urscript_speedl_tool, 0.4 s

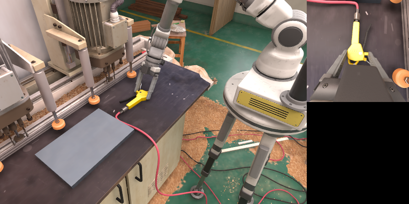R -48 669 831, -31 89 -33, -74 0 67, 65. Camera 689, 0 66 75, 100 0 0

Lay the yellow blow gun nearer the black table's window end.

speedl(in_tool([-0.030, -0.014, -0.039, 0.00, 0.00, 0.00]), a=5)
rq_move(96)
